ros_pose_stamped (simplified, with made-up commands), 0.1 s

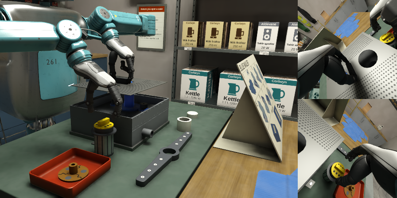R 515 -201 131, 0 0 -100, 100 1 0, 68, tips 15 5 124, 23 88 126, 6 88 125. L 454 -15 185, 0 0 -100, -100 0 0, 30, tips 15 -15 124, 15 -74 125, 7 -45 63. Base. Camera 932 -725 348, -45 85 -26, 88 47 3
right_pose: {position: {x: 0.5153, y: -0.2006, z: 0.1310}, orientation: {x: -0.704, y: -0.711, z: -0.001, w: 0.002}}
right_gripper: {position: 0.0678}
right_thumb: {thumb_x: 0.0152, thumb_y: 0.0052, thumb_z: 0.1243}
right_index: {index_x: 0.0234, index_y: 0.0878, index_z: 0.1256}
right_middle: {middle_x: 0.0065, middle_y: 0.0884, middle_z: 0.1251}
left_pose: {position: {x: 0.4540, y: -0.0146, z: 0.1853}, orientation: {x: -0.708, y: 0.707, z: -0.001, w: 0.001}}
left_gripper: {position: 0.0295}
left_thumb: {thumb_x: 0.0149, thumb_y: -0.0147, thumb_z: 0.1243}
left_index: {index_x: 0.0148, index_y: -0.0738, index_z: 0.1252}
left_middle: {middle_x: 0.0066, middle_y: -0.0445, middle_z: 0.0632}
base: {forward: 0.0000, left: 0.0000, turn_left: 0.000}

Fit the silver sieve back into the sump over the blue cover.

right_pose: {position: {x: 0.5153, y: -0.2006, z: 0.1250}, orientation: {x: -0.704, y: -0.710, z: -0.001, w: 0.002}}
right_thumb: {thumb_x: 0.0153, thumb_y: 0.0048, thumb_z: 0.1243}
right_index: {index_x: 0.0234, index_y: 0.0880, index_z: 0.1256}
right_middle: {middle_x: 0.0064, middle_y: 0.0879, middle_z: 0.1251}
left_pose: {position: {x: 0.4555, y: -0.0130, z: 0.1843}, orientation: {x: -0.711, y: 0.704, z: -0.001, w: 0.001}}
left_gripper: {position: 0.0145}
left_thumb: {thumb_x: 0.0156, thumb_y: -0.0326, thumb_z: 0.1213}
left_index: {index_x: 0.0174, index_y: -0.0571, index_z: 0.1217}
left_middle: {middle_x: 0.0065, middle_y: -0.0446, middle_z: 0.0632}
base: {forward: 0.0000, left: 0.0001, turn_left: 0.000}
